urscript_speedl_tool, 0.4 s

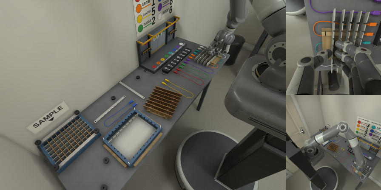R 483 688 940, -11 99 11, -72 -15 68, 5, tips 0 -15 176, 30 13 178, 0 14 178, -30 13 178. Base. Camera 1556, -6 77 64, 100 7 0

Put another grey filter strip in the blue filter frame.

speedl(in_tool([0.004, -0.002, 0.045, 0.00, 0.00, 0.00]), a=5)
rq_move(246)
set_thumb([0.000, 0.000, 0.000])
set_index([0.000, 0.000, 0.000])
set_middle([0.000, 0.000, 0.000])
set_ring([0.000, 0.000, 0.000])
set_base([0.000, 0.000, 0.000])
